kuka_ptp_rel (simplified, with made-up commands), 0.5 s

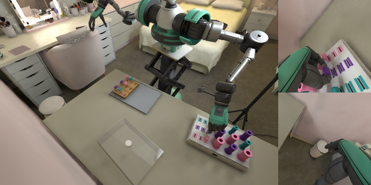R joints -4 63 48 129 74 -98 18, 382 -404 307, 0 0 -100, 100 0 0, 96, tips 15 -12 123, 21 106 124, 4 106 125, -13 107 122, -28 104 102. L joints 104 121 -114 113 50 -41 29, 330 604 81, -3 19 -98, -93 -36 -4, 10, tips 15 -29 124, 15 -64 125, 7 -45 63, -10 -43 56, -22 -41 51. Torso joints 236. Base. Camera 823 643 719, -42 -54 -73, -78 63 -2

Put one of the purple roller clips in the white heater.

R: PTP_REL {A1 0.02, A2 0.05, A3 -0.03, A4 0.02, A5 0.01, A6 0.00, A7 0.06}
L: PTP_REL {A1 -0.07, A2 -0.49, A3 -1.25, A4 -0.63, A5 -1.09, A6 1.12, A7 1.07}
L: GRIP(0.0)
